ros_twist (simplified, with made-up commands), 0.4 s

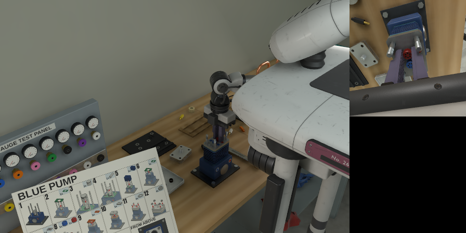R 514 -88 978, 0 0 -100, -100 -1 0, 14. Base. Camera -176 713 1751, 64 -55 -54, -67 -74 -3

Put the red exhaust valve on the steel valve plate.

twist: {linear: {x: -0.001, y: 0.000, z: -0.003}, angular: {x: 0.00, y: 0.00, z: 0.00}}
gripper: {position: 0.029}
cmd_vel: {linear: {x: 0.000, y: 0.000}, angular: {z: 0.000}}
